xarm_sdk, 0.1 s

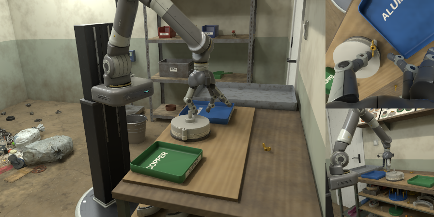R 534 66 96, 0 1 -100, 46 89 1, 42, tips 0 -34 176, 30 124 157, 0 32 178, -30 121 160. Base. Camera 1227 -912 523, -65 69 -33, 74 67 -5
arm.set_servo_cartesian([534.3, 66.1, 96.2, 179.5, -0.2, 152.4])
arm.set_gripper_position(234)
arm.move_thumb(0.0, -33.7, 175.7)
arm.move_index(30.3, 124.4, 157.3)
arm.move_middle(0.0, 31.5, 178.1)
arm.move_ring(-30.3, 120.8, 160.5)
base.move(0.0, 0.0, 0.0)

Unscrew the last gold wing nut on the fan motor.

arm.set_servo_cartesian([520.8, 53.5, 97.1, 176.3, 0.1, 152.3])
arm.set_gripper_position(184)
arm.move_thumb(0.0, -32.5, 175.2)
arm.move_index(30.3, 124.6, 157.3)
arm.move_middle(0.0, 23.1, 177.6)
arm.move_ring(-30.3, 125.2, 156.1)
base.move(0.1, 0.0, 0.0)
